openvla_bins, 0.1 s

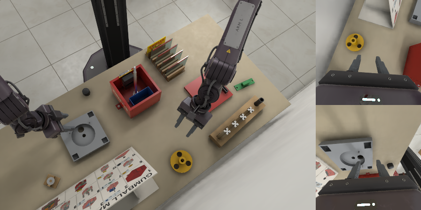R -343 66 928, 32 10 94, -53 -80 26, 47. L 96 90 914, -34 66 67, -76 -61 23, 44. Base. Camera 1783, 7 -35 -93

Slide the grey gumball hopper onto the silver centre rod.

128 128 128 128 128 128 110 134 141 127 121 118 126 103 128 128 128
